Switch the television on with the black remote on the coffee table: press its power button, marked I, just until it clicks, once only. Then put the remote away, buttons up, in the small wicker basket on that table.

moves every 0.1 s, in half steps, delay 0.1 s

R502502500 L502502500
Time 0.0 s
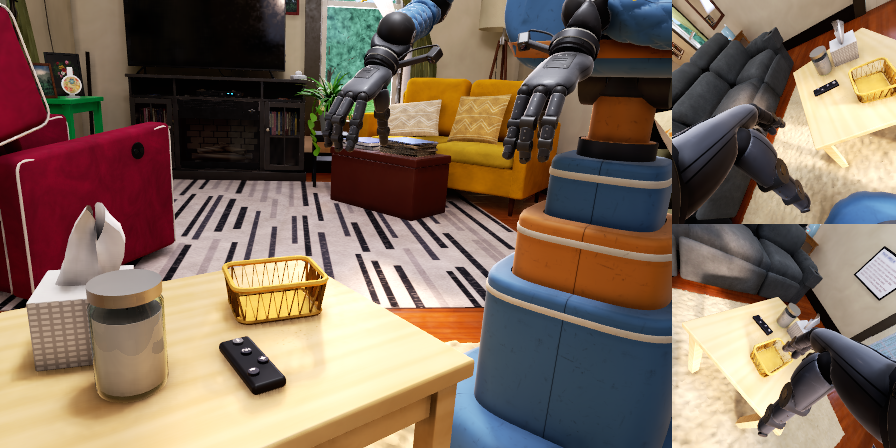C516 R515526479500600500435500424096t517487622i529606624m506607625r482607621e556458568 L571521431500600500565500576096t517513622i529394623m506393625r482393621e656482411

E491490
E470466
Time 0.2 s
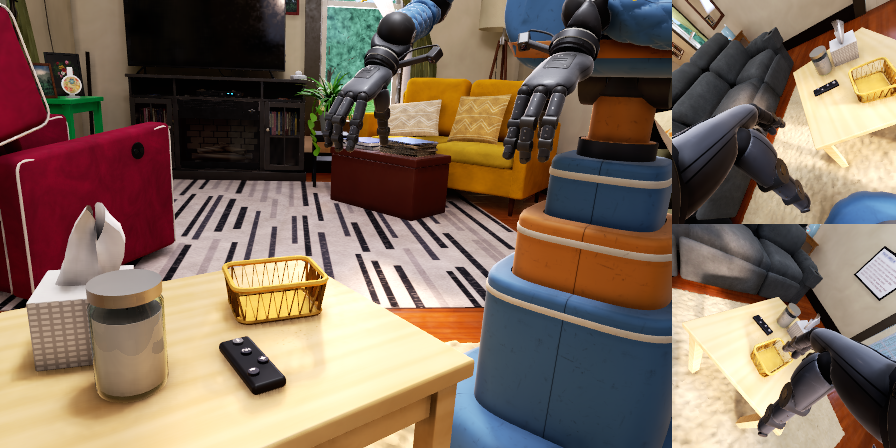C516 R515526479500600500435500424096t517487622i529606624m506607625r482607621e556458568 L571521431500600500565500576096t517513622i529394623m506393625r482393621e656482411

E441433
E412401
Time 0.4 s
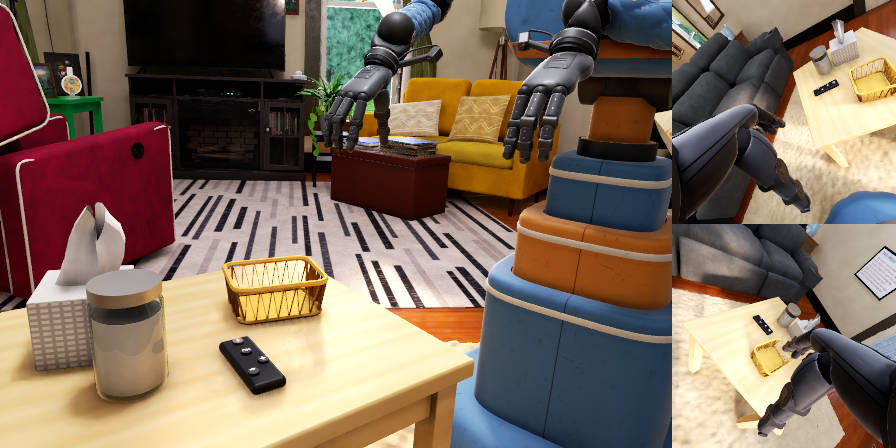C516 R515526479500600500435500424096t517487622i529606624m506607625r482607621e556458568 L571521431500600500565500576096t517513622i529394623m506393625r482393621e656482411

E392379
E385371
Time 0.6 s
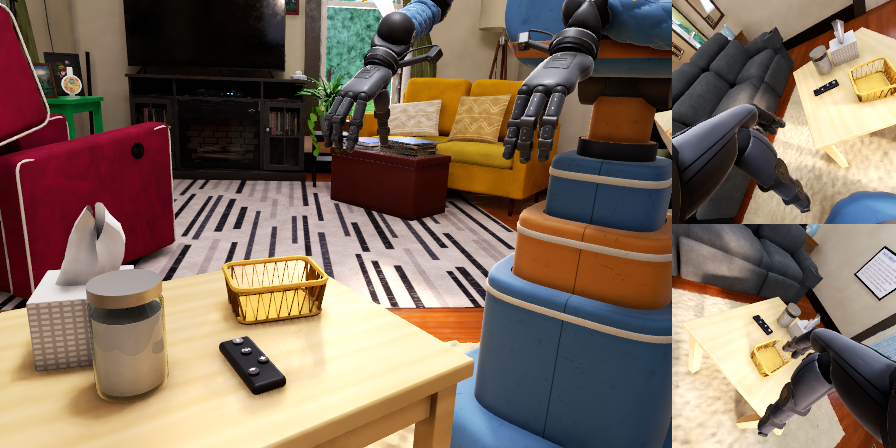C516 R515526479500600500435500424096t517487622i529606624m506607625r482607621e556458568 L571521431500600500565500576096t517513622i529394623m506393625r482393621e656482411

E392380
E413403
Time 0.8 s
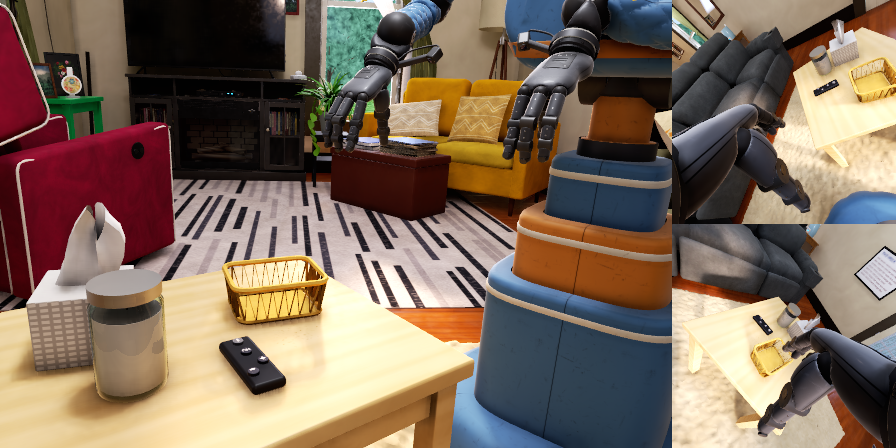C516 R515526479500600500435500424096t517487622i529606624m506607625r482607621e556458568 L571521431500600500565500576096t517513622i529394623m506393625r482393621e656482411

E445438
hold
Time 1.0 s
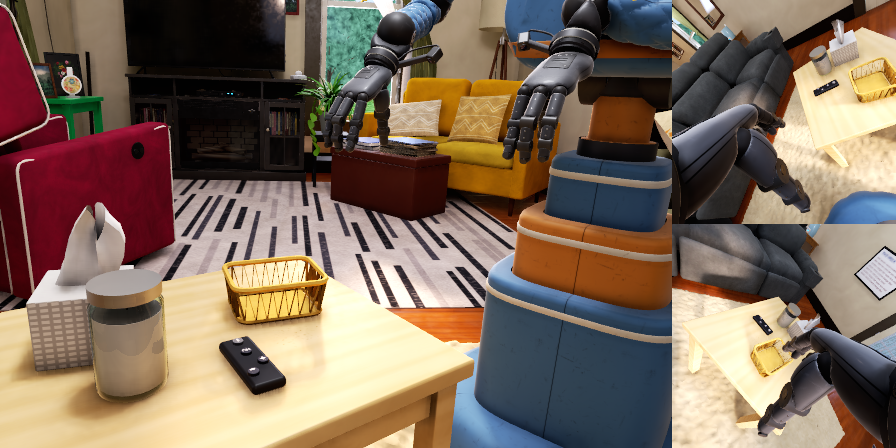C516 R515526479500600500435500424096t517487622i529606624m506607625r482607621e556458568 L571521431500600500565500576096t517513622i529394623m506393625r482393621e656482411

hold
hold
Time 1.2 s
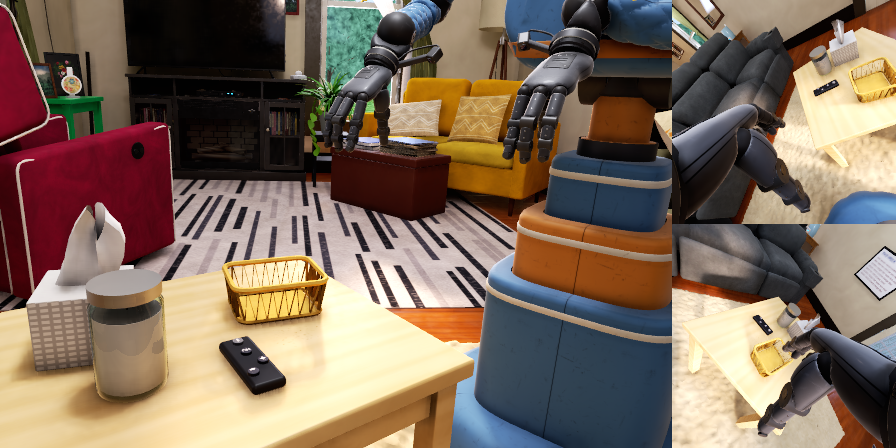C516 R515526479500600500435500424096t517487622i529606624m506607625r482607621e556458568 L571521431500600500565500576096t517513622i529394623m506393625r482393621e656482411

hold
hold
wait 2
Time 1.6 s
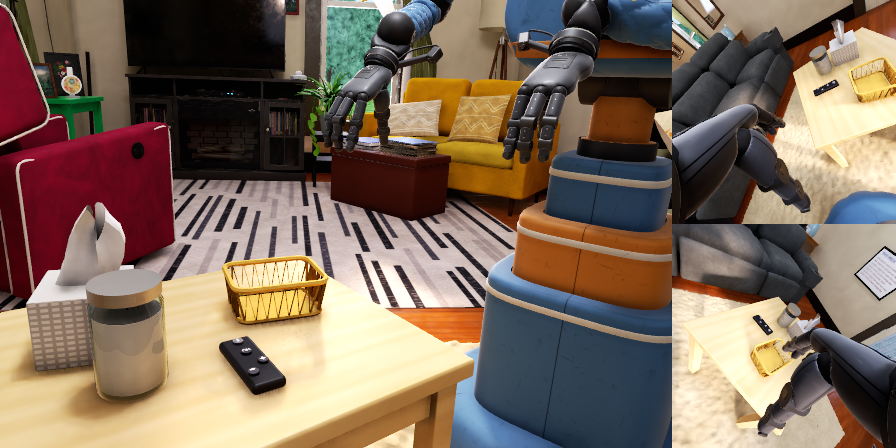C516 R515526479500600500435500424096t517487622i529606624m506607625r482607621e556458568 L571521431500600500565500576096t517513622i529394623m506393625r482393621e656482411

R503506500 L503508500
R503516500e502510503 L503518500e496514498
R502528499e506526501 L503528500e495530496
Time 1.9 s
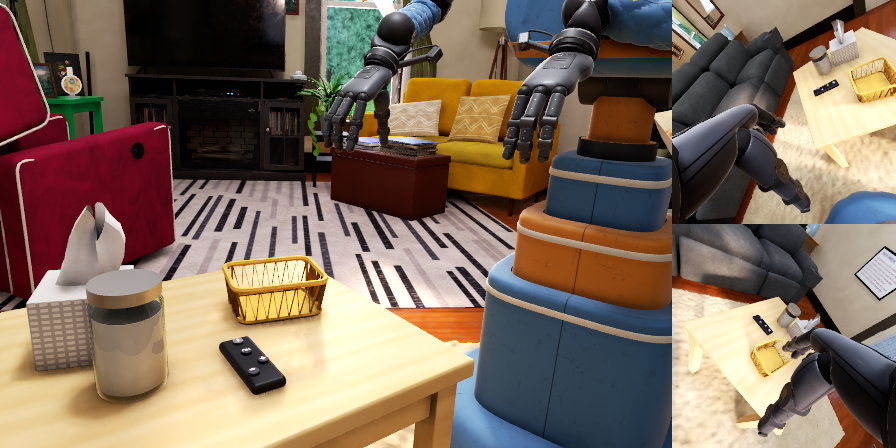C516 R515527480500600500435500424096t517487622i529606624m506607625r482607621e556458568 L571522431500600500566500576096t517513622i529394623m506393625r482393621e656482411

R502538499e504534502 L502538499e495540496
R500546500e504536499 L500546500e496542498
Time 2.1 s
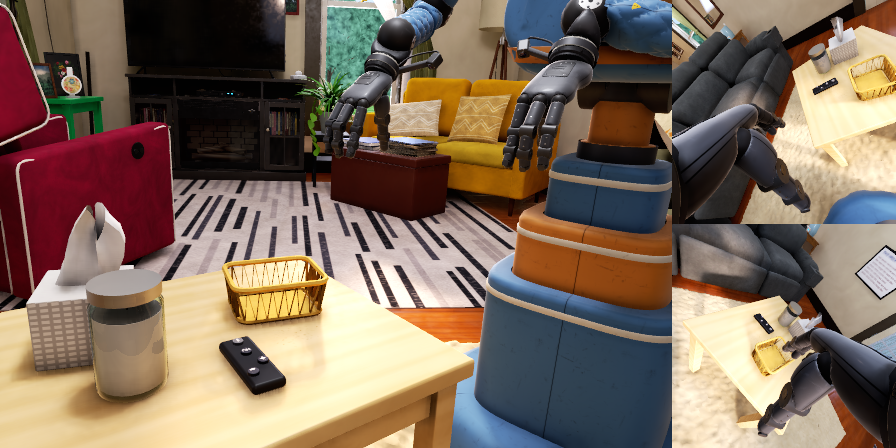C516 R515530479500600500435501424096t517487622i529606624m506607625r482607621e557462567 L571525432501600500565500576096t517513622i529394623m506393625r482393621e656485411

R501554502e506538498 L501554502e496542498
R501550502e503536498 L501552502502500499500e496542498
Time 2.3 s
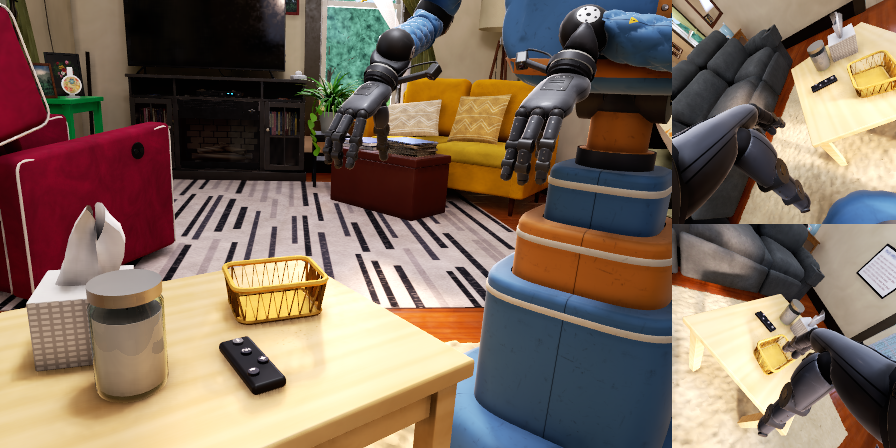C516 R515535479501600500435501424096t517487622i529606623m506607625r482607621e558466567 L571530431501600500566500576096t517513622i529394623m506393625r482393621e656490411

R503544500e500534500 L503548500e496542498
R503542500500500500500e500532500 L502548503502500499500e496542498
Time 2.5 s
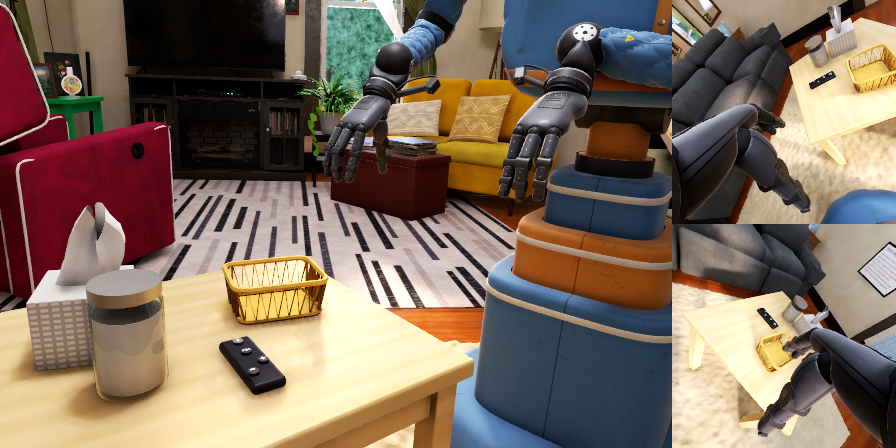C516 R515541480500600500435500424096t517487622i529606624m506607625r482607621e559471566 L571536432501600501566499576096t517513622i529394623m506393625r482393621e656495411

R502540499e498530501 L504546502503500498500e495542496
R502540499e498530501 L502548503503500498500e495542496
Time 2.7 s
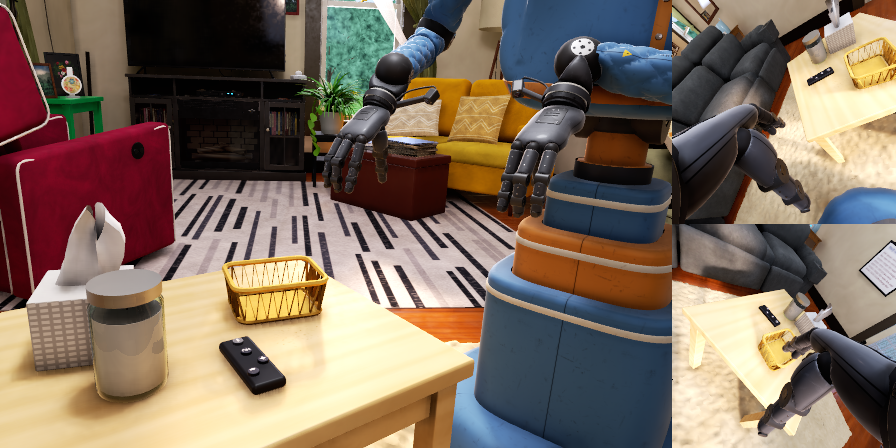C516 R515545480501600500435501424096t517487622i529606624m506607625r482607621e560475566 L572541432502600501566498576096t517513622i529394623m506393625r482393621e656500410

R501542502e501530502 L504552502503500498500e496542498
R501538502e501530502 L504548502503500498500e496542498
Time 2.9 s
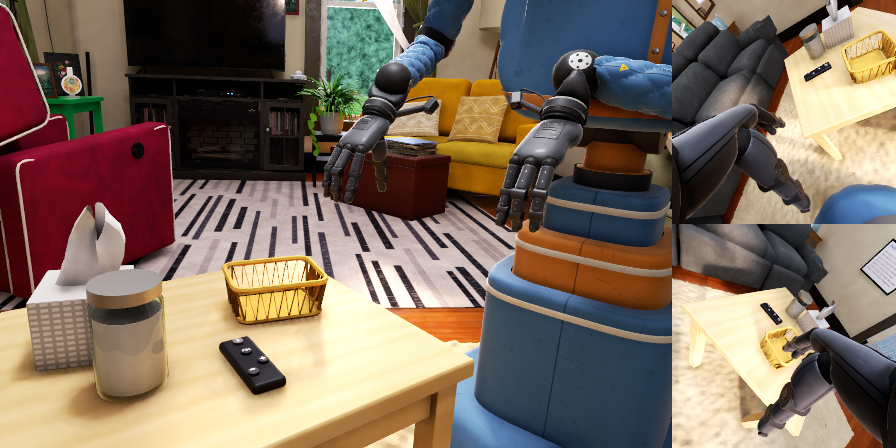C516 R515550479501600500435501424096t517487622i529606623m506607625r482607621e560479565 L572546432503600503566496575096t517513622i529394623m506393625r482393621e656504410

R503542500e500530500 L504550502503500498500e496542498
R502544499e500530500 L502552503503500498500e496542498
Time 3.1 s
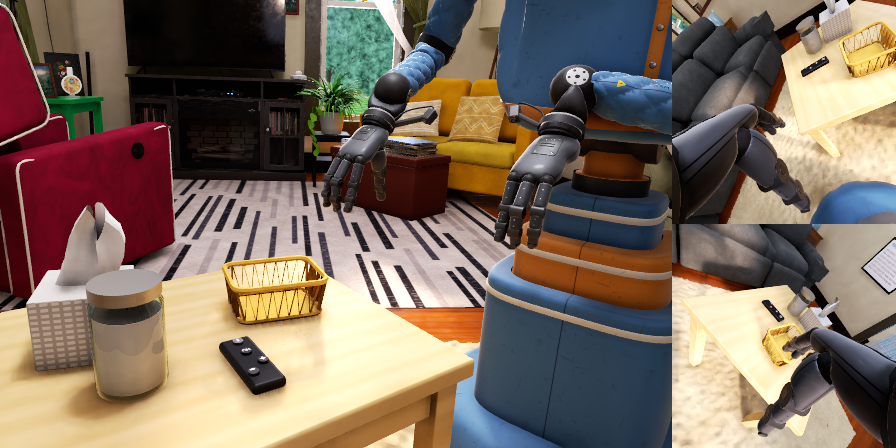C516 R515554480500600500435501424096t517487622i529606623m506607625r482607621e561483565 L572552432504600504565495575096t517513622i529394623m506393625r482393621e656509410

R500540500e500530500 L503550505503500498500e496542498
R500538500e501528502 L503548505503500498500e495542496
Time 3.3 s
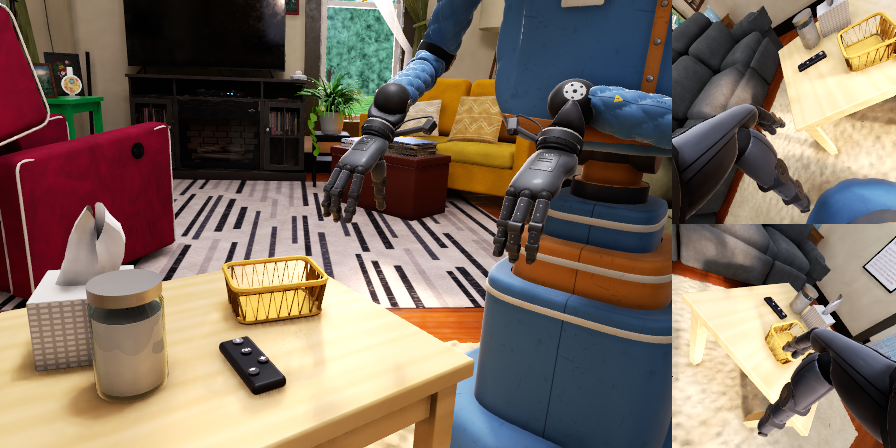C516 R515559480501600500435501424096t517487622i529606623m506607625r482607621e561487565 L572557433505600505565493575096t517513622i529394623m506393625r482393621e655514410

R503540500e502528499 L504548502503500498500e495542496
R503540500e502528499 L504550502503500498500e496542498
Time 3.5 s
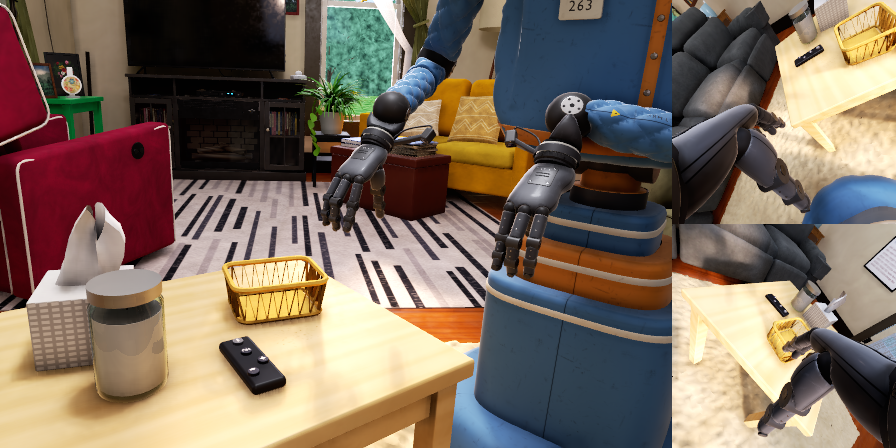C516 R515563480501600500435501424096t517487622i529606623m506607625r482607621e561491564 L573562433506600507565491575096t517513622i529394623m506393625r482393621e655519410

R500538500e503528500 L505548504503500498500e496542498
R500530500e503524500 L505538504503500498500e493542497
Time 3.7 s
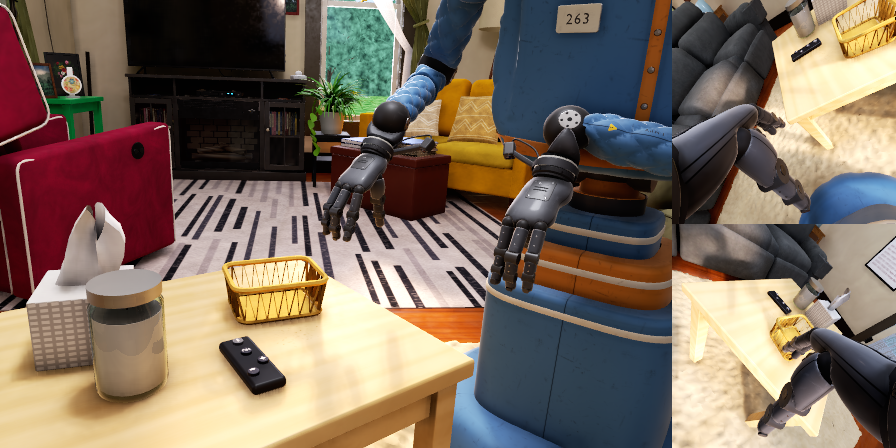C516 R515567480501600500435501424096t517487622i529606623m506607625r482607621e562495564 L573568433507599508565490575096t517513622i529394623m506393625r482393621e655524409

R500518500e502516503 L502522503e493532497
L501510502
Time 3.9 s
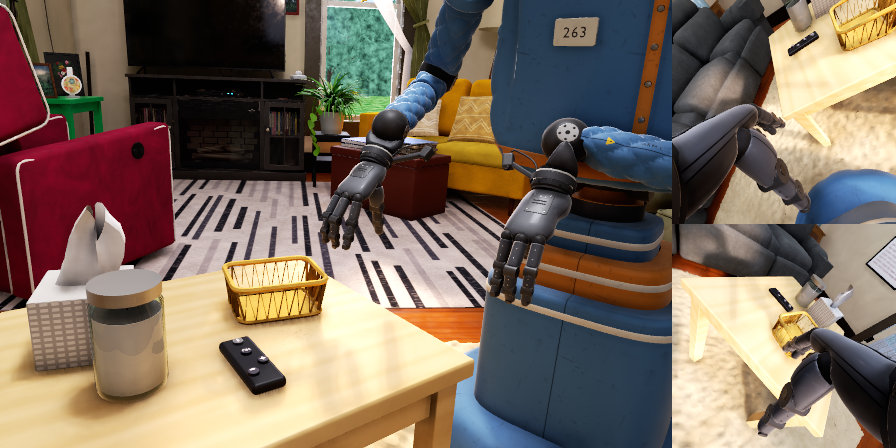C516 R515571479501600500435501424096t517487622i529606623m506607625r482607621e563498563 L574572434508599509565488575096t517513622i529394623m506393625r482393621e655528409

hold
hold
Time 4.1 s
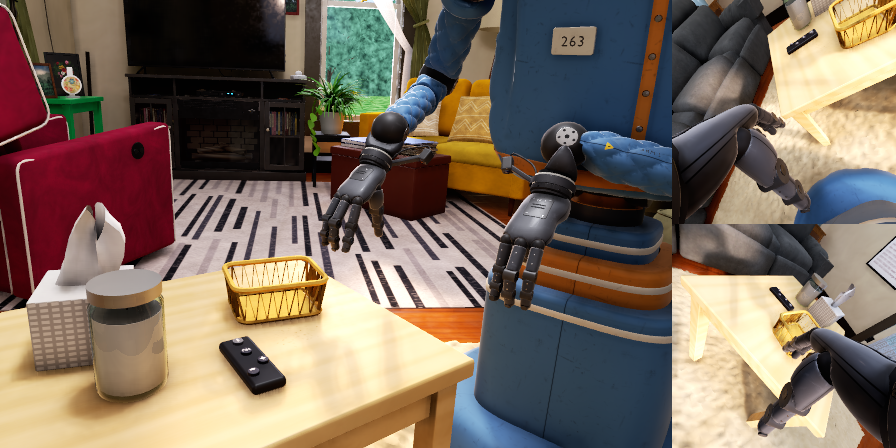C516 R515571479501600500435501424096t517487622i529606623m506607625r482607621e563499563 L574573434508599509565488575096t517513622i529394623m506393625r482393621e655530409

R502504499
hold
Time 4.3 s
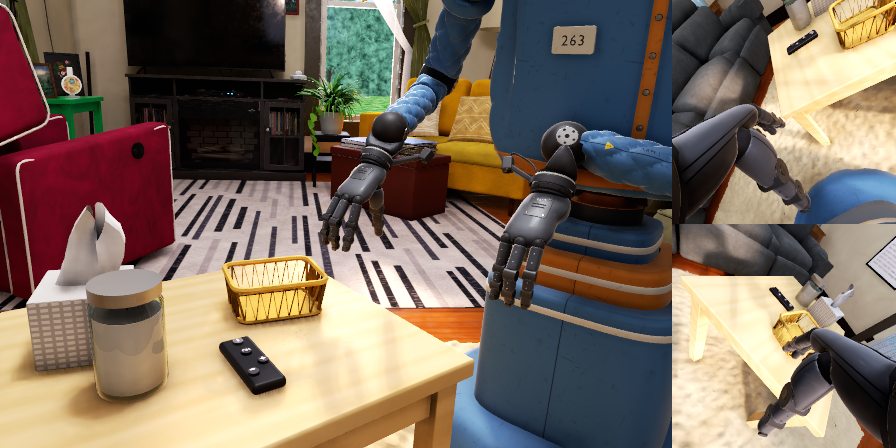C516 R515571480500600500435501424096t517487622i529606623m506607625r482607621e563499563 L574573434508599509565488575096t517513622i529394623m506393625r482393621e655530409

hold
Rm500492500r500498500
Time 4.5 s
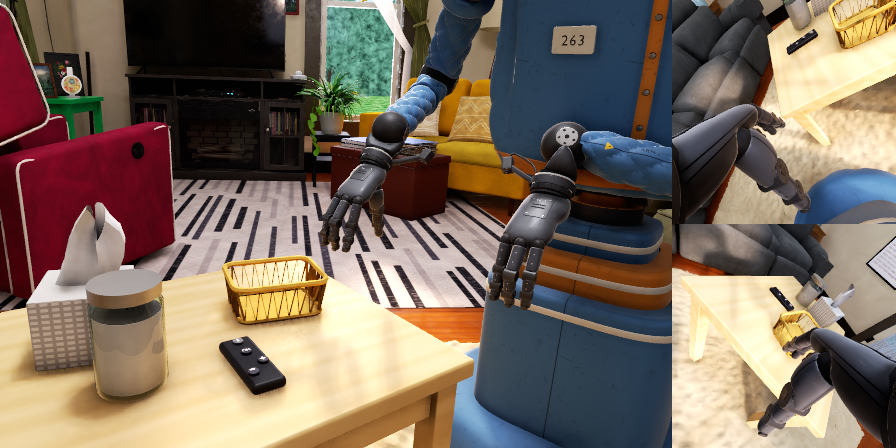C516 R515571479501600500435501424096t517487622i529606623m506607625r482607621e563499563 L574573434508599509565488575096t517513622i529394623m506393625r482393621e655530409

Rm500470495r502475501
Rm500447475r505446485
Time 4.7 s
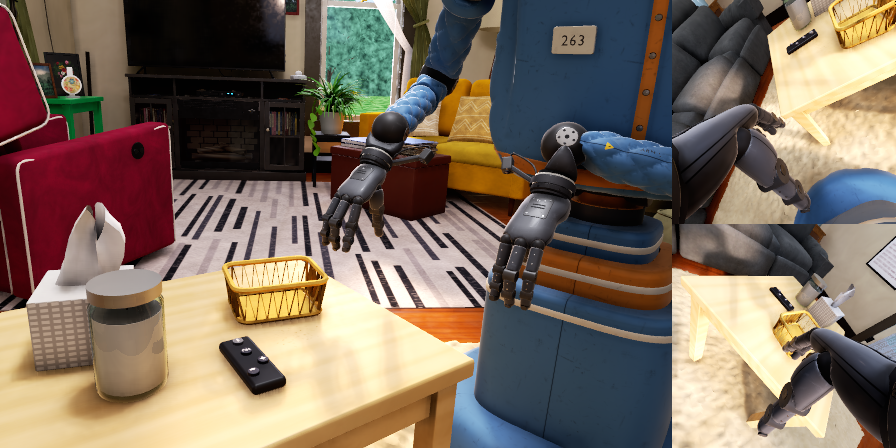C516 R515571479501600500435501424096t517487622i529606623m506601625r482605621e563499563 L574573434508599509565488575096t517513622i529394623m506393625r482393621e655530409

Ri500499500m500449455r504442459
Rm500470458r502462447
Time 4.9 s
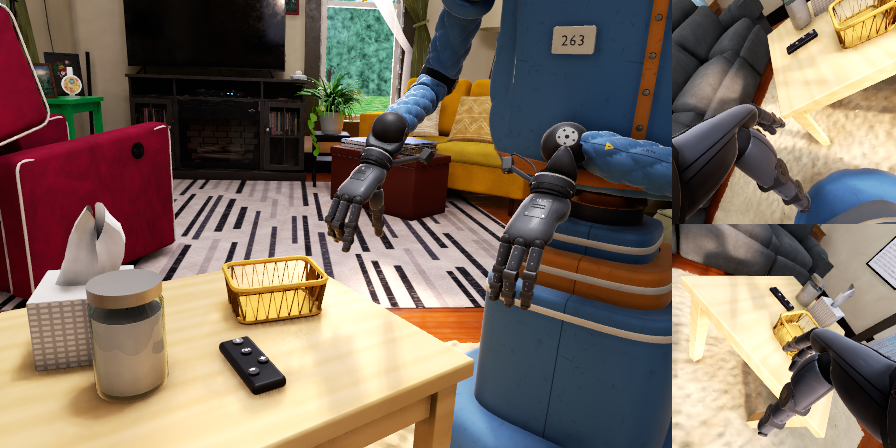C516 R515571479501600500435501424080t517487622i529606624m506562609r486564614e563499563 L574573434508599509565488575096t517513622i529394623m506393625r482393621e655530409

Rr500487466
hold
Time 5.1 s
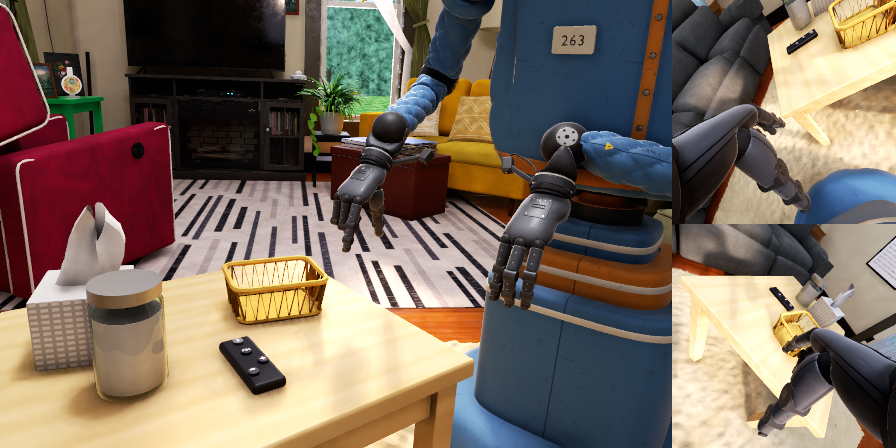C516 R515571479501600500435501424071t517487622i529605624m506544579r487540576e563499563 L574573434508599509565488575096t517513622i529394623m506393625r482393621e655530409

Rm500500498r500500495
R499498496t500501501i500499501
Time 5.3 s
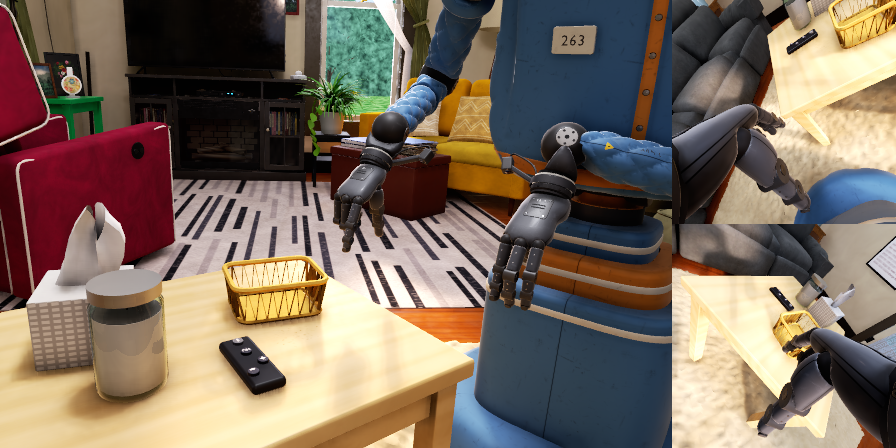C516 R515571479501600500435501424070t517487622i529605624m506544576r487540571e563499563 L574573434508599509565488575096t517513622i529394623m506393625r482393621e655530409

R490490480500504500500
R480480458500506500500t500503501i500497501
